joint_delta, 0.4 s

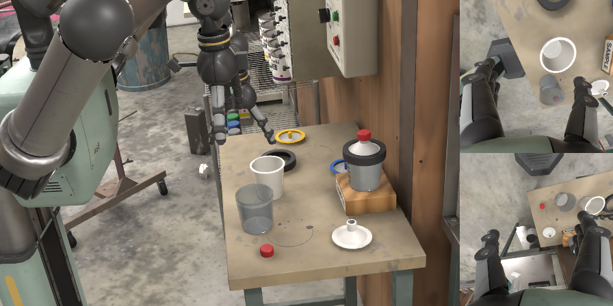R joints 140 20 -99 109 -84 47 87, 406 -54 359, 0 0 -100, 0 100 0, 126, tips 0 -75 145, 23 74 147, 0 74 147, -23 74 147. L joints 136 45 -126 133 -68 22 -23, 400 221 175, -1 0 -100, 97 -25 -1, 126, tips 0 76 145, 23 -74 147, 0 -74 147, -23 -74 147. Torso joints 723. Base. Camera 577 -1122 868, -14 87 -48, 99 9 -12

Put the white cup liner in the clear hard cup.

R541543393544587493489485t500511500i500489500m500489500r500489500 L452471484420512478546488t500492500i500508500m500508500r500508500 B500500500
